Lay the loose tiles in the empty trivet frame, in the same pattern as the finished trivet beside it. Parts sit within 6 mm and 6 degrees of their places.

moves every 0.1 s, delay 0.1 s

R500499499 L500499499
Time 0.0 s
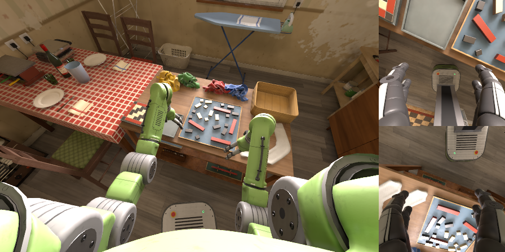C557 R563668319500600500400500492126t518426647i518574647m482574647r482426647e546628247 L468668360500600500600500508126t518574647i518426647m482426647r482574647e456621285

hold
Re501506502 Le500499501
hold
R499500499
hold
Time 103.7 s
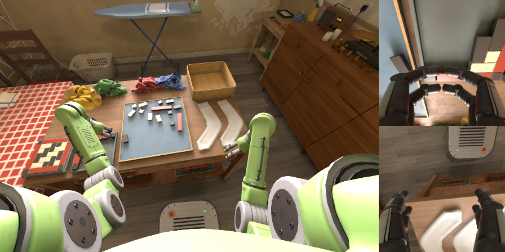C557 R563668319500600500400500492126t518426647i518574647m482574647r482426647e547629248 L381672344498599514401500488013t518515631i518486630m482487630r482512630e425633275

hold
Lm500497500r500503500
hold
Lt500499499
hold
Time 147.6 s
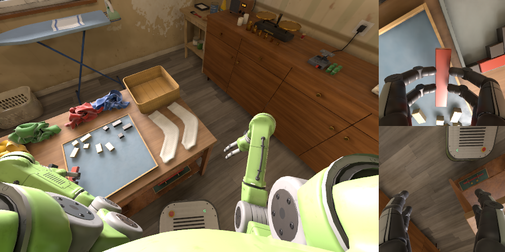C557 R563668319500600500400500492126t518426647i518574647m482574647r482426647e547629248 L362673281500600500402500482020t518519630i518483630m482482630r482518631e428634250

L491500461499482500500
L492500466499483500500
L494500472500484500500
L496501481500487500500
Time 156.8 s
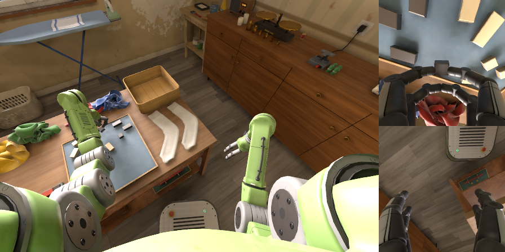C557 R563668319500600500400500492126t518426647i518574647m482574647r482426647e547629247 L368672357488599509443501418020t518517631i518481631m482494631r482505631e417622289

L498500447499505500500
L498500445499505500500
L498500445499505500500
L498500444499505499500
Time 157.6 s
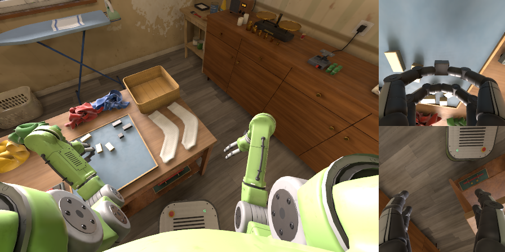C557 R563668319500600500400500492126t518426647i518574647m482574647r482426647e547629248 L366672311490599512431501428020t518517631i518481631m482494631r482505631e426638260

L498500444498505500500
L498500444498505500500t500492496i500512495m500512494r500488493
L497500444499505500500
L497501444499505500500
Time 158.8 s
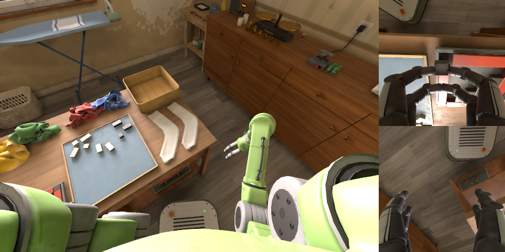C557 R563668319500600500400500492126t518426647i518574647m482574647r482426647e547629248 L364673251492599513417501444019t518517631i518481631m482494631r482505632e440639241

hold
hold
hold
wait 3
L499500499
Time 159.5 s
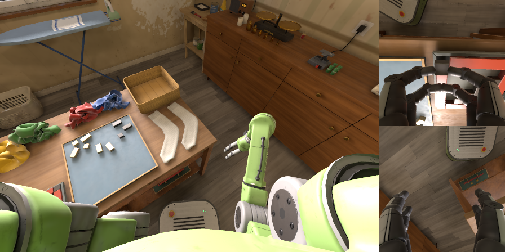C557 R563668319500600500400500492126t518426647i518574647m482574647r482426647e547629248 L364673249492599512416500445019t518517631i518481631m482494631r482505632e440639240

L498501499500499500500
L498502499
L500503499
L501505499
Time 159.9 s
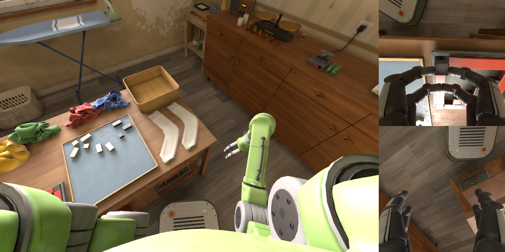C557 R563668319500600500400500492126t518426647i518574647m482574647r482426647e547629248 L363674249492599512417500445019t518517631i518481631m482494631r482505632e439639240

L501506499
L500507499
L501506500
L501503500
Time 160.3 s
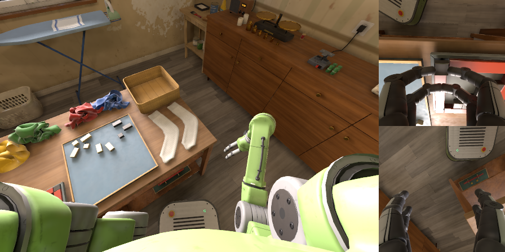C557 R563668319500600500400500492126t518426647i518574647m482574647r482426647e547629248 L363677249493599512417501444019t518517631i518481631m482494631r482505632e440640240

L502501499t500494497i500509497m500509495r500491495
L502501499t500498499i500503499m500503499r500497499
Lt500501500i500499500m500499500r500501500
Lt500502500
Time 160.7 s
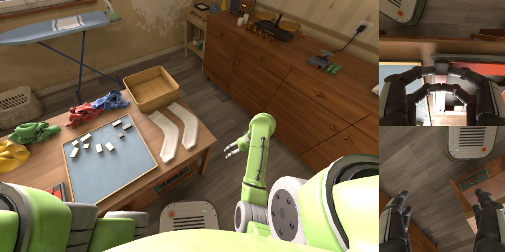C557 R563668319500600500400500492126t518426647i518574647m482574647r482426647e547629248 L363678249492599512417501444020t518517632i518481632m482494632r482506632e441640240

Lt500503500i500497500m500498500r500502500
Lt500505500i500494500m500492499r500508499
Lt500508500i500490500m500484499r500516499
Lt500505499i500493499m500486499r500515499
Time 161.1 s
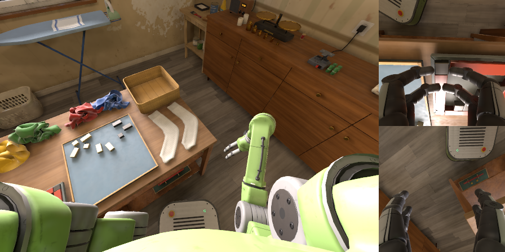C557 R563668319500600500400500492126t518426647i518574647m482574647r482426647e547629248 L363677249492599512417500444028t518521631i518477632m482489631r482511632e441640240

Li500498499r500510499
Lt500499499i500502499r500504499
Lt500498500i500504500
L500499499t500501500i500502500m500498500r500502500
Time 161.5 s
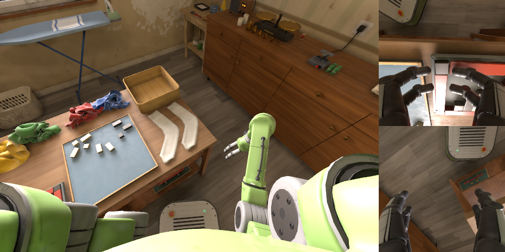C557 R563668319500600500400500492126t518426647i518574647m482574647r482426647e547629248 L363677249492599512417500444035t518524630i518473631m482477631r482523631e441640240

L500494499t500501500
L500490501
L500491508500502500500
L499495516500504500500
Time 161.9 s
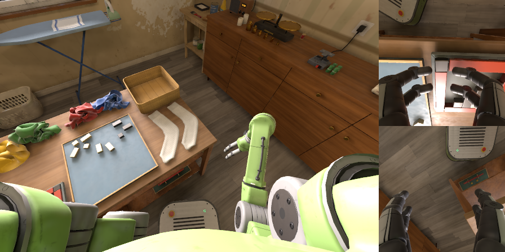C557 R563668319500600500400500492126t518426647i518574647m482574647r482426647e547629248 L363675249492599512417500445034t518525631i518475631m482476631r482524631e440640240

L498498527500506500500
L497499536500507500500
L496499544500508500500
L495499549500508500500
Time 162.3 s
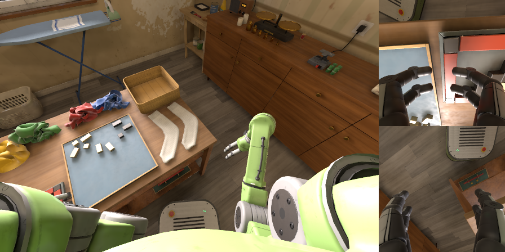C557 R563668319500600500400500492126t518426647i518574647m482574647r482426647e547629248 L362674262494599512412500453034t518525631i518475631m482475631r482525631e437639242

L495499552501508500500
L496499552501508500500
L496499551501508500500
L495499551501507501500
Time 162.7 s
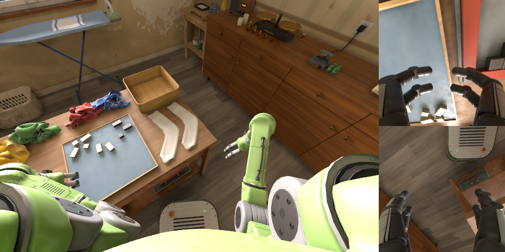C557 R563668319500600500400500492126t518426647i518574647m482574647r482426647e547629248 L360674285495599512407500464034t518525631i518475631m482475631r482525631e430639248

L495499551501507501500
L495499551501508500500
L495498551501508500500
L495498551501508501500
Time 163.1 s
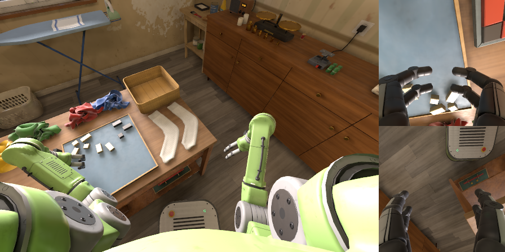C557 R563668319500600500400500492126t518426647i518574647m482574647r482426647e547629248 L357674307497599512403500474034t518525631i518475631m482475631r482525631e422636257

L496499551502508501500
L496500549502507500500
L496502543501507500500
L497504535501507501500
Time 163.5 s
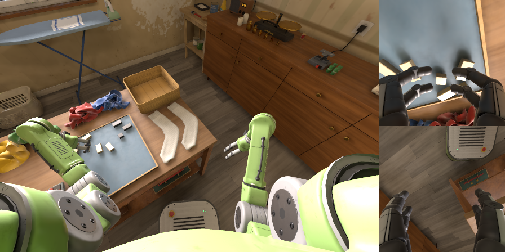C557 R563668319500600500400500492126t518426647i518574647m482574647r482426647e547629248 L356675328499599513401501485034t518525631i518475631m482475631r482525631e414630269

L498505523501505501500
L499504513501503501500
L499501506
L500499501
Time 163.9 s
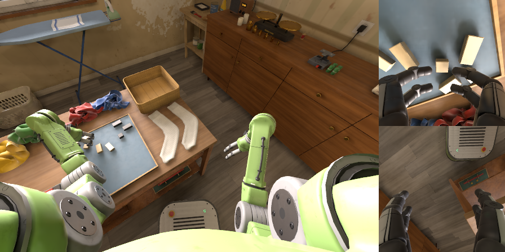C557 R563668319500600500400500492126t518426647i518574647m482574647r482426647e547629247 L355677338499599513400500492034t518525631i518475631m482475631r482525631e411626276

L501499499501501500500
hold
hold
L501503499500499500500
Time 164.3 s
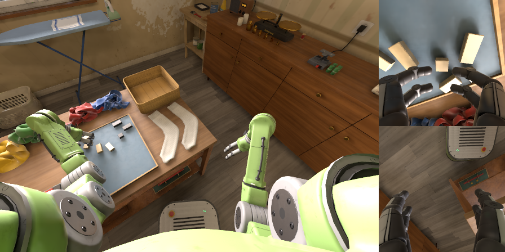C557 R563668319500600500400500492126t518426647i518574647m482574647r482426647e547629248 L355677338499599514400500493034t518525631i518475631m482475631r482525631e410626276

L501507499t500499500m500501500
L501508499t500497499i500504498m500504498r500496498
L501506499t500497500i500502500m500503500r500498500
L501503499t500496500i500505500m500505500r500495500
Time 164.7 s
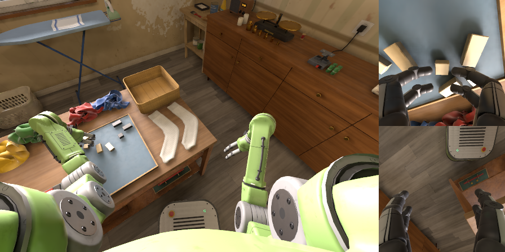C557 R563668319500600500400500492126t518426647i518574647m482574647r482426647e547629248 L355680338499599514400500492030t518523630i518477630m482477630r482523630e411627276

L501501499t500497501i500504501m500504501r500496501
Lt500497500i500505500m500505500r500495500
Lt500497500i500505500m500505500r500495500
Lt500497500i500505500m500505500r500495500
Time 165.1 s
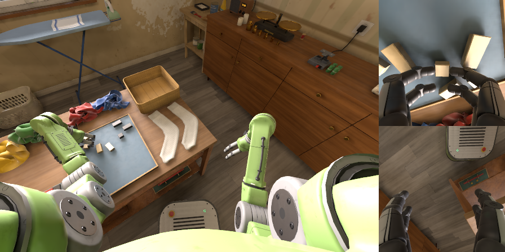C557 R563668319500600500400500492126t518426647i518574647m482574647r482426647e547629248 L355681338499599514400500492022t518519631i518481631m482482631r482518630e411627276

Lt500502500i500499500m500505500r500495500
Li500499500m500505500r500495500
Lm500505500r500495500
Lm500505500r500495500
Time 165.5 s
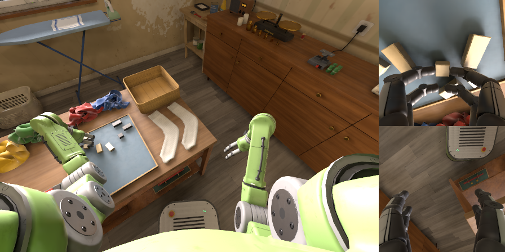C557 R563668319500600500400500492126t518426647i518574647m482574647r482426647e547629248 L355681338499599514400500492024t518521631i518481631m482488631r482512630e411627276

Lm500505500r500495500
Lm500505500r500495500
Lm500504500r500495500
Lt500494499i500505498m500503498r500497498
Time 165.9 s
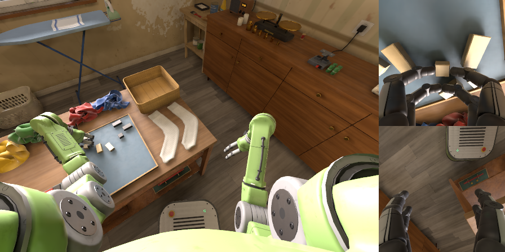C557 R563668319500600500400500492126t518426647i518574647m482574647r482426647e547629248 L355681338499599514400500492024t518521631i518481631m482493631r482507631e411627276

Lt500491497i500509496m500507495r500494495
Lt500491497i500511495m500509494r500492494
Lt500494498i500508497m500506496r500495497
Lm500506496r500494497
Lt500494497i500510496m500507496
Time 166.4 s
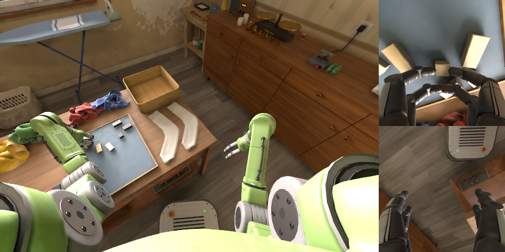C557 R563668319500600500400500492126t518426647i518574647m482574647r482426647e547629248 L355681338499599514400500492020t518518631i518482631m482495630r482506629e411627276

L501496499t500493496m500508495r500493496
L501489499i500511495r500492496
L500482496501498501500
L498478488501496501500
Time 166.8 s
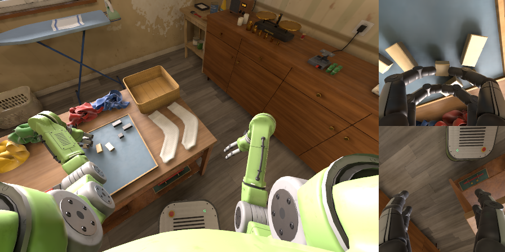C557 R563668319500600500400500492126t518426647i518574647m482574647r482426647e547629248 L355678338499599514400500492020t518518631i518482631m482495630r482506629e411627276

L496481477500494500500
L493488467500492499500
L491495459500490499500
L489498453499490500500
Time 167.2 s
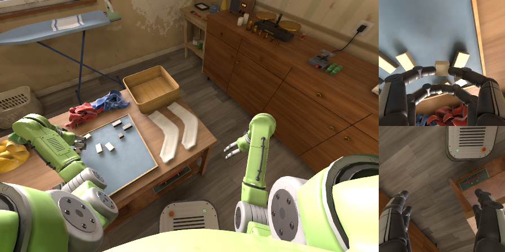C557 R563668319500600500400500492126t518426647i518574647m482574647r482426647e547629248 L352672327497599515402500482020t518518631i518482631m482495630r482506629e411628271

L489499449499490500500
L489500448499490500500
L489500448499490500500
L489499448499490500500
